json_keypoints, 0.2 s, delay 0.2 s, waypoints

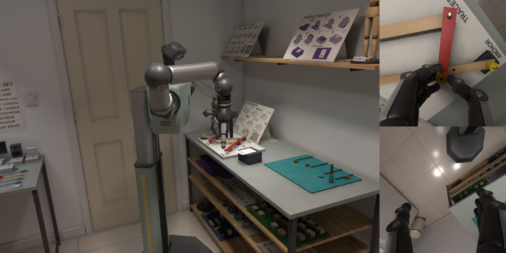R 379 -346 374, 0 -1 -100, 0 100 -1, 126, tips 0 -75 145, 23 74 147, 0 74 147, -23 74 147. L 211 720 72, 0 -1 -100, -94 33 0, 20, tips 0 17 144, 23 -11 145, 0 -20 147, -23 -12 145. Base. Camera 504 -1627 800, -21 94 -27, 98 20 -5
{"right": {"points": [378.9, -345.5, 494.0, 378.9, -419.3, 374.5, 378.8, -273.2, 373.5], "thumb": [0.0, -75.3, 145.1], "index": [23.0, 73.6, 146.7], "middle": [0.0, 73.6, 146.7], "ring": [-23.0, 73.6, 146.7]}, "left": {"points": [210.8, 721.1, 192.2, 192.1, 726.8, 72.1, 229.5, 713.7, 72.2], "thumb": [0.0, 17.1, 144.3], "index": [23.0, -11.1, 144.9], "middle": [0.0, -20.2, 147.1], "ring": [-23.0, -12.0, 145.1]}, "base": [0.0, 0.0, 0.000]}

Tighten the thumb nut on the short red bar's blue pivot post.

{"right": {"points": [379.2, -346.6, 493.7, 379.0, -419.6, 373.7, 379.0, -273.5, 373.8]}, "left": {"points": [211.7, 721.3, 191.5, 202.7, 729.1, 71.5, 219.5, 711.7, 71.5], "thumb": [0.0, 13.5, 143.2], "index": [23.0, -12.2, 145.4], "middle": [0.0, -12.8, 145.2], "ring": [-23.0, -13.6, 145.8]}, "base": [-0.1, 0.1, 0.000]}
